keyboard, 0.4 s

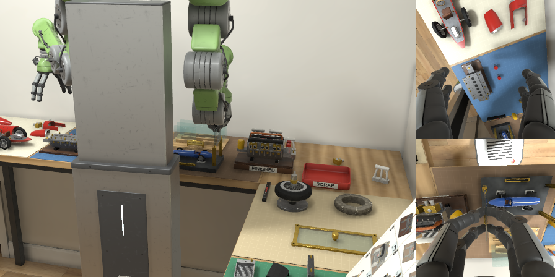R 38 586 1770, -2 100 1, -97 -2 25, 0, tips 18 -5 145, 18 7 146, -18 7 146, -18 -5 146. L -620 525 1998, 0 100 0, 59 0 81, 126, tips 18 74 147, 18 -74 147, -18 -74 147, -18 74 147. Base. Camera 733, 0 34 94, 100 0 0

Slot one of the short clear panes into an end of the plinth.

R> f13 thumb 0 -1 0 ring 0 -1 1
